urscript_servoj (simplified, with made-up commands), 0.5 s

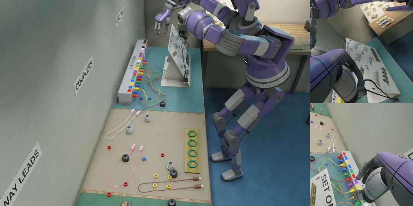R joints 152 67 -105 113 92 -67 27, 502 -239 332, 1 -1 -100, 94 35 1, 23, tips 15 27 125, 24 66 125, 6 66 125, -10 40 66. L joints 136 24 -90 97 130 -63 -35, 413 -73 328, -1 -2 -100, 25 97 -2, 0, tips 18 -40 108, 19 -52 109, 6 -44 65, -10 -42 57. Torso joints 422. Base. Camera 912 1251 966, -19 -77 -60, -97 24 -1
right: servoj([2.6499, 1.1752, -1.8348, 1.9704, 1.6108, -1.1708, 0.4640])
right: rq_move(194)
right: set_thumb([0.015, 0.027, 0.125])
right: set_index([0.024, 0.066, 0.125])
right: set_middle([0.006, 0.066, 0.125])
right: set_ring([-0.010, 0.040, 0.066])
left: servoj([2.3769, 0.4237, -1.5748, 1.6847, 2.2672, -1.1038, -0.6157])
left: rq_move(255)
left: set_thumb([0.018, -0.040, 0.108])
left: set_index([0.019, -0.052, 0.109])
left: set_middle([0.006, -0.044, 0.065])
left: set_ring([-0.010, -0.042, 0.057])
set_torso([0.422])
set_base([0.000, 0.000, 0.0000])

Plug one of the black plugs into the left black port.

right: servoj([2.6499, 1.1744, -1.8348, 1.9704, 1.6105, -1.1709, 0.4649])
right: rq_move(193)
right: set_index([0.024, 0.065, 0.125])
left: servoj([2.3618, 0.4510, -1.5783, 1.7064, 2.2573, -1.1009, -0.6265])
left: set_thumb([0.018, -0.046, 0.104])
left: set_index([0.020, -0.046, 0.105])
